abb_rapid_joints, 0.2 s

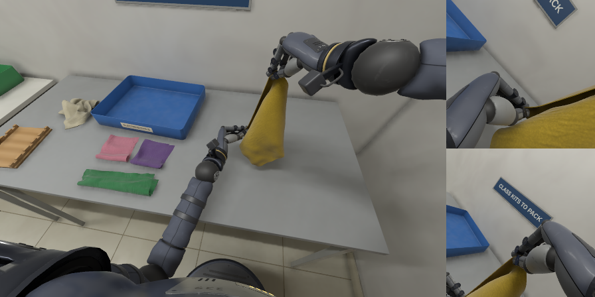R joints 124 45 -116 121 35 -30 83, 554 -34 411, 45 35 -82, 64 50 58, 0, tips 14 40 125, 22 48 125, 4 51 126, -13 47 122, -28 49 109. L joints 1 -6 -15 101 5 -16 77, 592 15 163, 59 -80 -7, -81 -59 0, 0, tips 15 -39 126, 21 -49 125, 4 -48 126, -13 -47 122, -28 -49 110. Torso joints 788. Base. Head 10 52. Camera 124 13 643, 60 11 -79, 17 -98 0
T_ROB_R: MoveAbsJ [123.8,44.8,-115.6,121.2,34.8,-30.5,83.3], vmax, fine, tool0;
T_ROB_R: g_MoveTo 0.0;
T_ROB_R: Set_thumb [13.6,40.1,125.2];
T_ROB_R: Set_index [22.3,48.3,125.0];
T_ROB_R: Set_middle [4.4,51.1,126.1];
T_ROB_R: Set_ring [-13.0,46.7,121.9];
T_ROB_R: Set_little [-28.0,49.0,109.4];
T_ROB_L: MoveAbsJ [0.9,-6.2,-14.7,100.6,5.4,-16.2,76.6], vmax, fine, tool0;
T_ROB_L: g_MoveTo 0.0;
T_ROB_L: Set_thumb [15.0,-38.6,125.6];
T_ROB_L: Set_index [20.6,-48.9,125.0];
T_ROB_L: Set_middle [4.3,-48.3,126.1];
T_ROB_L: Set_ring [-13.0,-47.3,121.8];
T_ROB_L: Set_little [-27.8,-49.3,109.6];
Set_torso [788.4];
Set_base [0.0,0.0,0.0];
Set_head [10.0,52.1];

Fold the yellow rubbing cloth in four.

T_ROB_R: MoveAbsJ [123.5,45.4,-115.5,121.1,34.9,-29.8,83.4], vmax, fine, tool0;
T_ROB_R: Set_thumb [16.5,61.9,116.9];
T_ROB_R: Set_index [20.0,39.6,121.0];
T_ROB_R: Set_middle [4.3,44.4,122.8];
T_ROB_R: Set_ring [-12.9,47.4,121.8];
T_ROB_L: MoveAbsJ [1.2,-5.4,-14.9,101.1,5.4,-17.1,76.4], vmax, fine, tool0;
T_ROB_L: Set_thumb [16.9,-60.9,117.0];
T_ROB_L: Set_index [19.7,-38.8,120.8];
T_ROB_L: Set_middle [4.6,-42.7,123.1];
T_ROB_L: Set_ring [-13.0,-47.2,121.8];
T_ROB_L: Set_little [-27.7,-49.5,109.7];
Set_head [10.1,52.1];
